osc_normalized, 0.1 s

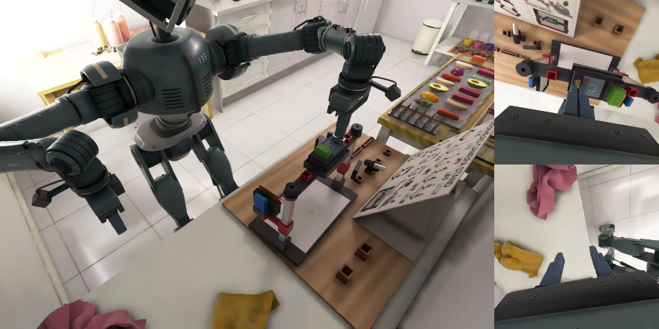R 349 -370 1017, 0 0 -100, -100 0 0, 48. L 557 171 1104, 3 0 -100, 8 -100 0, 1. Base. Camera 803 -380 1544, -52 47 -71, 67 74 0

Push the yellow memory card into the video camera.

[0.000, 0.000, 0.000, 0.000, 0.000, 0.000, 0.12, -0.001, 0.000, -0.009, 0.000, 0.000, 0.000, 0.97, 0.000, 0.000, 0.000]
